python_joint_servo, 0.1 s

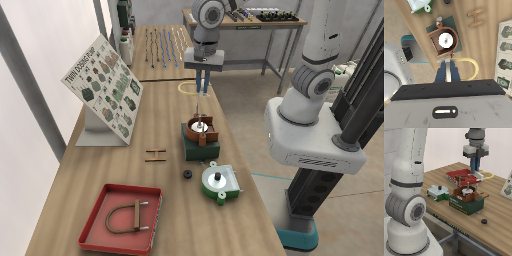R joints -25 7 114 -1 59 -66, 446 178 218, 1 -1 -100, 100 3 1, 11. Torso joints 484. Base. Camera 388 801 575, 10 -76 -64, -99 -16 3
arm.servo_j([-0.440, 0.124, 1.981, -0.017, 1.036, -1.149])
arm.gripper.move(0.011)
torso.move(0.484)
base.move(0.000, 0.000, 0.000)

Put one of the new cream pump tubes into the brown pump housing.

arm.servo_j([-0.554, 0.102, 2.039, -0.012, 1.001, -1.243])
arm.gripper.move(0.000)
